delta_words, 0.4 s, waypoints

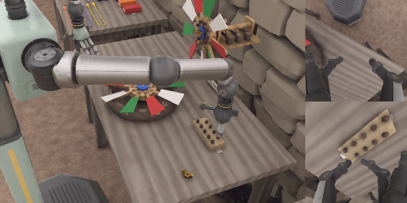R 283 973 1000, 2 100 7, 21 -7 97, 22, tips 0 -21 145, 23 102 129, 0 19 146, -23 100 132. L -352 907 1500, 4 100 -5, -70 6 71, 65, tips 0 42 145, 23 -103 129, 0 -41 146, -23 -102 129. Base. Camera 1049, 0 63 77, 100 -1 0

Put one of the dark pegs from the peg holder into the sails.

R left 1 down 31 away 3 close 6t500504500i500499500m500496500r500504497 L right 0 open 1t500500500i500500500m500500500r500500500 B500500500
